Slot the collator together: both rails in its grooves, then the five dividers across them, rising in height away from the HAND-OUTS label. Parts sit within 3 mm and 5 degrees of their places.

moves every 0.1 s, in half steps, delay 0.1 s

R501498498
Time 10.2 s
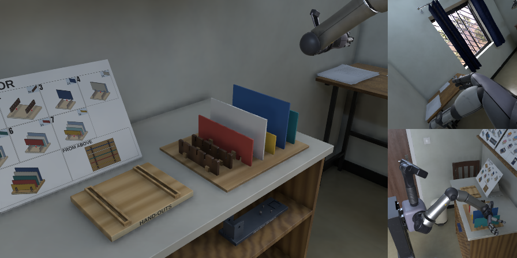C526 R617555550513505599599505487080t513490603i518589604m503590605r489590602e629511467

B502503504
B507509513
B514519526
B520529540
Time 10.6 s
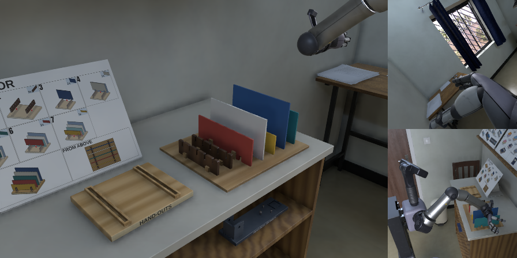C526 R609555548509506599599506490080t513490603i518589604m503590605r489590602e622511465

B526538553
B530545563
B534550570
B536555575
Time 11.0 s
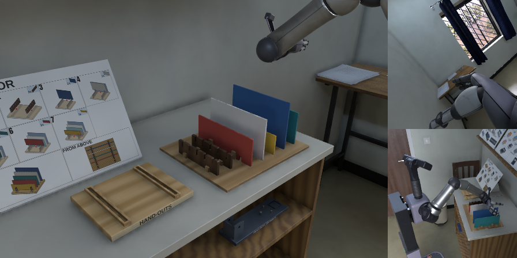C526 R568555532495505600600505505080t513490603i518589604m503590605r489590602e599511454

B537557578
B537557579
B536555577
B534552572
